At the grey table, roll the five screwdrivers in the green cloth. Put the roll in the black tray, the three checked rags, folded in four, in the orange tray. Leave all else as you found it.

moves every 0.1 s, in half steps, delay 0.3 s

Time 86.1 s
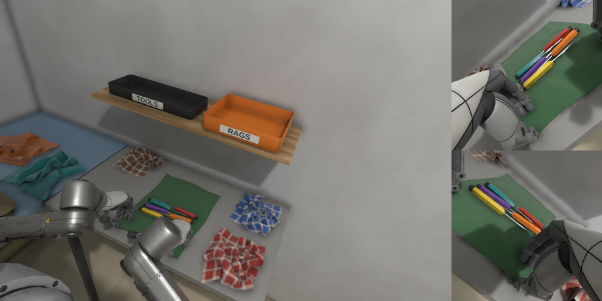C535 R485685370501600501529499596024t515530634i525571635m507570635r489570631e529657276 L438685391501600502451502413023t515469634i525430636m506430635r488431632e342658351

Rt501504500i500496500m500495500r500495500 Lt501496500i500505500m500505500r500506500
Rt501504500i500496500m500495500r500495500 Li500504500m500505500r500506500
Rt501504500i500496500m500495500r500495500 Lt501496500i500504500m500505500r500506500
Rt501504500i500496500m500495500r500495500 Lt501496500i500505500m500505500r500506500
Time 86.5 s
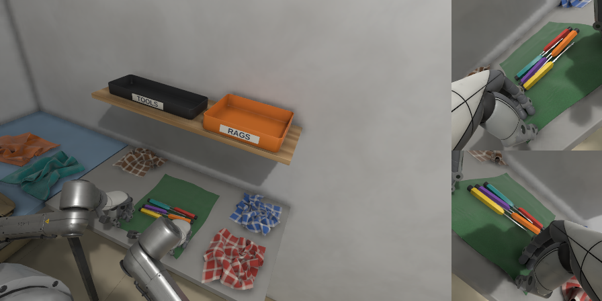C535 R485685370501600501529499596016t516533634i525566635m507564635r489564631e529657276 L438685391501600502452502413013t516466634i525437635m506436635r488438632e342658350

Rt501504500i500496500m500495500r500495500 Lt501496500i500505500m500505500r500506499
Rt501504500i500496500m500494500r500495500 Lt501496500i500505500m500505500
Rt501504500i500496500m500494500r500495500 Lt501495500i500505499m500506500
Rt501505500i500496500m500497499 L498504498t501495500i500504499m500506500
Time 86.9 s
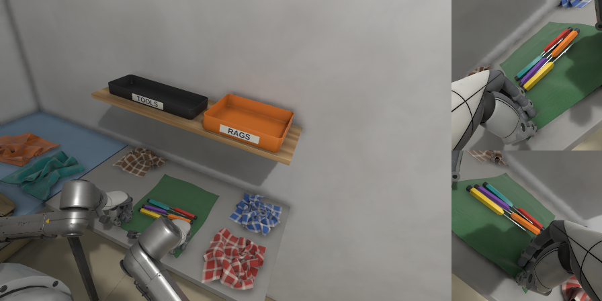C535 R485685370501600502529498596006t516537634i525561635m507558636r489557631e529657276 L438685391501600502451502413004t517462634i525442636m506442636r488446632e342658351

Rt500502500i500495500m500499499 Lt501494500
Ri500495499 Lt500497499i499500500m500502499
Rt501504499m499498499 Lt502486495i498506498m500505497
Rt502514496i499495498m499495498 Lt503475490i496512495m499509495
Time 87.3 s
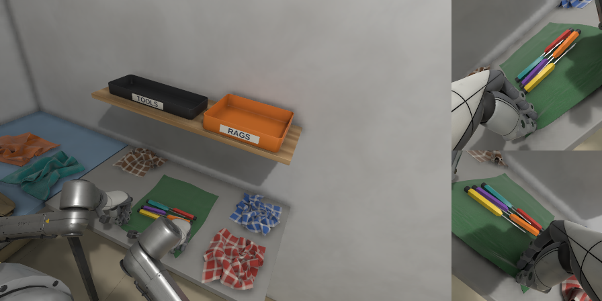C535 R485685370501600502529498596002t516538635i525557636m507555636r489552632e529656276 L438685391501600502451502413000t517460635i526447635m506446636r488449631e342658351

Rt503524491i497491496m499492496 Lt504468486i495516493m499511494
Rt504531486i496487493m499490495 Lt504469486
Rt503529487i496485493 L498504500t504470486i495515493
Rt503526488 Lt503471487i495509496
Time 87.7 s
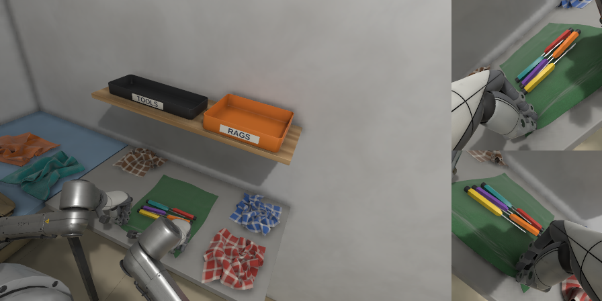C535 R485685370501600502529498596000t517541635i525554635m506554635r489552632e528657276 L438685391501600502451502413000t517458635i525447635m506447636r488449631e342658350

Rt502522490 Lt503471487
Rt502521490 Lt503471487
Rt502521490 Lt503471487i495513494
Rt502521490 Lt503471487
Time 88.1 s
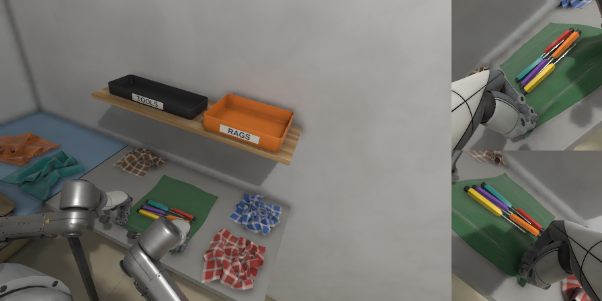C535 R485685370500600502529498596000t518549632i522557636m505548632r489552632e528657276 L438685391501600502451502413000t517456634i525451634m508446636r488449631e342658351

Rt502521490 Lt503471487
Rt502521490 Lt503471487
Rt502521490 Lt503471487i494511495
Rt502521490 Lt503471487
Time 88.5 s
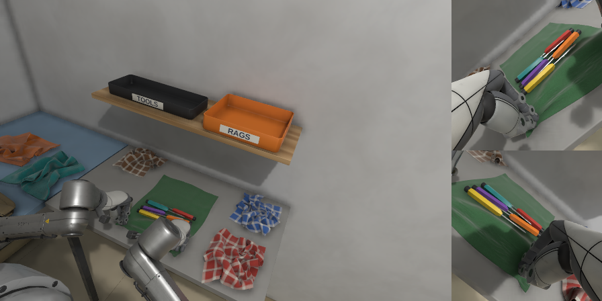C535 R485685370500600502529498596000t518549632i522557636m505548632r489552632e528657276 L438685391501600502451502413000t517456634i526451634m508446636r488449631e342658351

Rt502521490 Lt503471487
Rt502521490 Lt503471487
Rt502521490 Lt503471487
Rt502521490 Lt503471487
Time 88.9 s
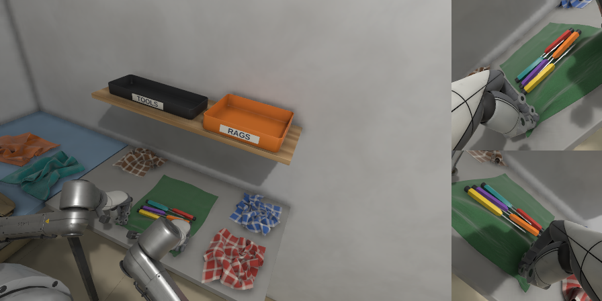C535 R485685370500600502529498596000t518549632i522557636m505548632r489552632e528657276 L438685391501600502451502413000t517456634i527452634m508446636r488449631e342658351

Rt502521490 Lt503471487
Rt502521490 Lt503471487
R502500498t502521490 L498500500t503471487
R502496498t502521490 L498496500t503471487
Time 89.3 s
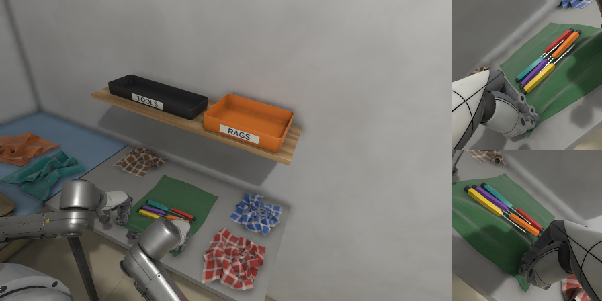C535 R485685370500600502529498596000t518549632i522557636m505548632r489552632e528657276 L438685391501600502451502413000t517456634i527452634m508446636r488449631e342658351

R502488500t502521490 L498490500t503471487
R500482500t502521490 L500484500t503471487
R498478498t502521490 L500480498t503471487
R498480498t502521490 L500480498t503471487e503494514
R500484500t502521490 L500482498t503471487
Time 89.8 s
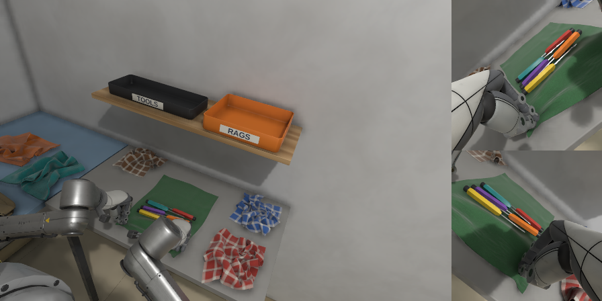C535 R486683370500600502529498596000t519549632i522558636m505548632r489552632e529656276 L437684392500600502452502413000t517456635i527452634m508446636r488449631e342658351

R500488500t504520490m500499499r500504500 L500488500t503471486
Rt503512494i501486494m501501500 Lt503471486
Rt501503498i502491497m501504502r500503500 L498496498t503471486
Rt499495500i502497499m501505502 Lt503471486
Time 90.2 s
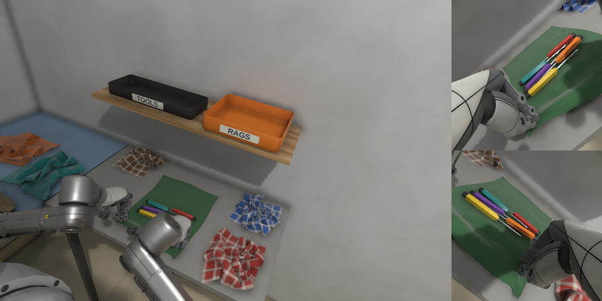C535 R486680370501600502529498596000t519549632i522558636m505548632r489552631e529656278 L438680392501600502452502413000t517456635i527451634m508446636r488449631e342657353

Lt503471486
Rm500504502 Lt503471487
Rt499496501 Lt503471487
Rt498491502i500504501m500511504r500506501 Lt503471486
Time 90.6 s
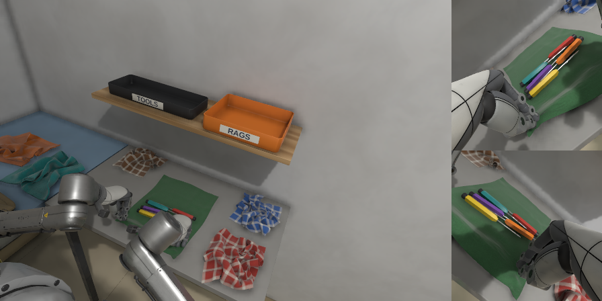C535 R486680370501600502529498596000t518547632i525557636m506550633r489555631e529656278 L438679392501600502452502413000t518455635i527451634m508446636r488449631e342657353

R498500500t497481502i502518502m500519503r500516501 Lt503471486
R498500500502500500500t496477501i500521501m500520501r500521500 Lt503471486
R498502502t497482500i500518499m500519499r500514499 Lt503471486
Rt498491500i499509498m500513500r500510499 Lt503471486
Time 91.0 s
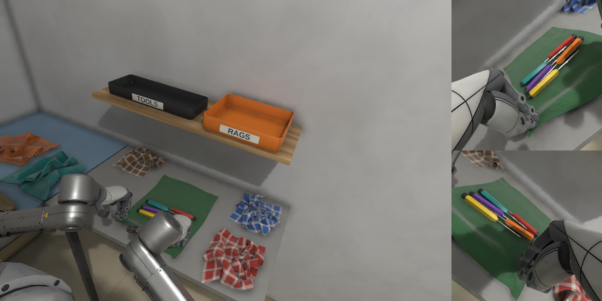C535 R486680370501600502529498596001t517541633i525559637m506557636r489559632e529656278 L438679392501600502452502413000t518455635i527451634m508446636r488449631e342657353

R498502502502500500500m500507500 Lt503471486
R496502502 Lt503471486
R496502500502502498500 Lt503471486
R498502500t500501501 Lt503471486
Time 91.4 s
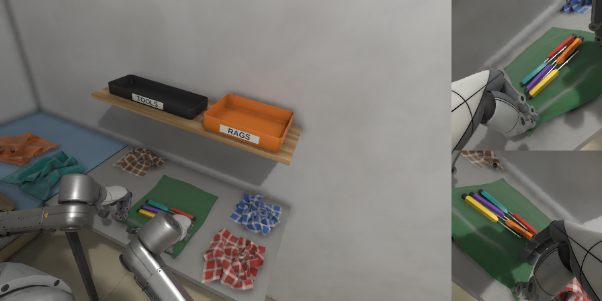C535 R485680371500600502529497596043t514521633i525580636m506579635r489578631e529656278 L438679392501600502452502413000t518455635i527451634m508446636r488449631e342657353

R498502500i500499500 Lt503471486
R498502502502500500500 Lt503471486
R498502502t500501500 Lt503471486
R498504500 Lt503471486
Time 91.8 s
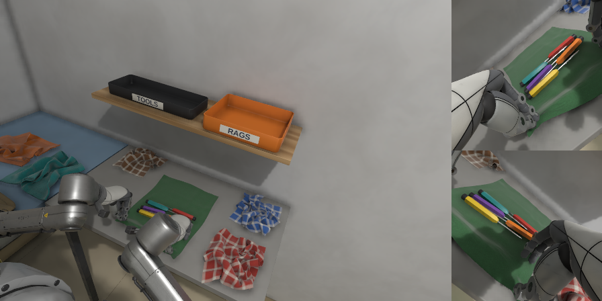C535 R485681371501600504530496595044t514521634i525581636m506580636r489580631e528657278 L438679392501600502452502413000t518455635i527451634m508446636r488449631e342657353

R498506500502502500500 Lt503471486
R500508500 Lt503471486
R500510498 Lt503471486
R500510498 Lt503471486
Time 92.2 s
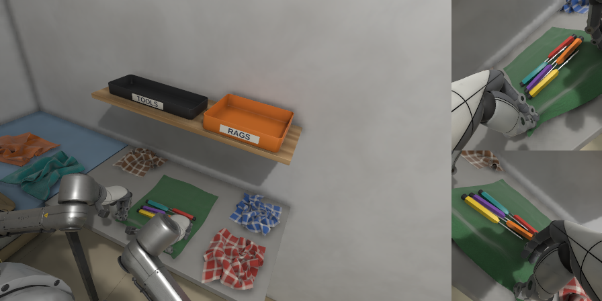C535 R484682372501600505530495595042t514522634i525580636m506580636r489580631e527657277 L438679392501600502452502413000t518455635i527451634m508446636r488449631e342657353

R498510498 Lt503471486
R498508500e506496503 Lt503471486
R500506500e506496503 Lt503471486
Lt503471486
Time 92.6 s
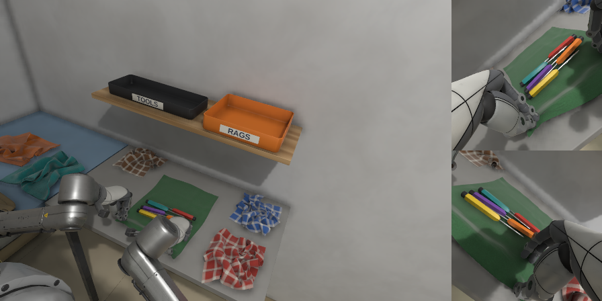C535 R484684372501600505531495595042t514522634i525580636m506580636r489580631e527658276 L438679392501600502452502413000t518455635i527451634m508446636r488449631e342657353

Lt503471486
Lt503471486
Lt503471486
Rt500502500i500497500m500498500r500498500 Lt503471486
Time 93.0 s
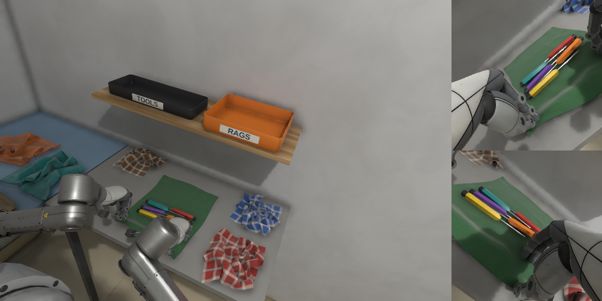C535 R484685372501600505531495595042t514521634i525580636m506580636r489580631e527657277 L438680392501600502452502413000t518455635i527451634m508446636r488449631e342657353

Rt501505500i500494500m500494500r500495500 Lt503471486
Rt501508500i500491500m500491500r500492500 Lt503471486
Rt502512500i500490500m500490500r500490500 Lt503471486
R500504498t502511500i500494500m500494500r500495500 Lt503471486
Rt502509500i500494500m500494500r500495500 Lt503471486
Rt501503500r500496500 Lt503471486
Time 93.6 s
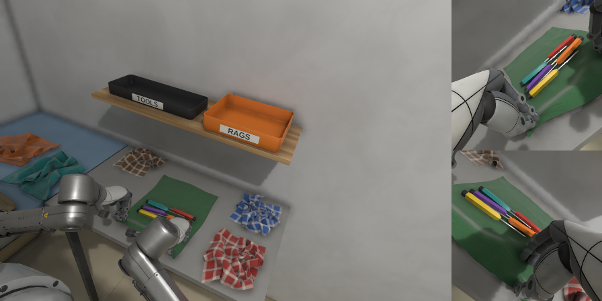C535 R484685372501600505531495595031t514525634i525572636m506573636r489573631e527657277 L438679392501600502452502413000t518455635i527451634m508446636r488449631e342657353

Rt500501500i499498500m500499500r500496500 Lt503471486
Rt500506498i499495498m500498499r500494500 Lt503471486
Rt501513496i499492497m500496498r500493500 Lt503471486
Rt501516495i499490497m500495498r500495500 Lt503471486
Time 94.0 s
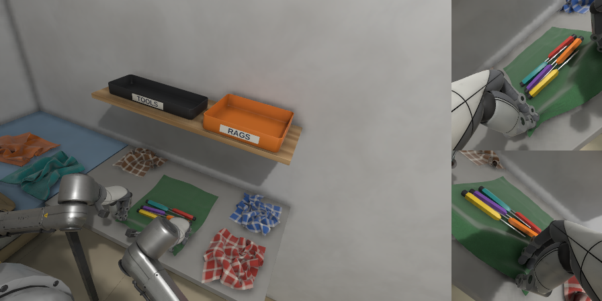C535 R484685372501600505531495595015t516534634i525565636m506566636r489566631e527657277 L438679392501600502452502413000t518455635i527451634m508446636r488449631e342657353

Rt501511496i499494498 Lt503471486
Rt500507498r500499500 Lt503471486
Rt500505499i499497499 Lt503471486
Rt499503499r500499500 Lt503471486
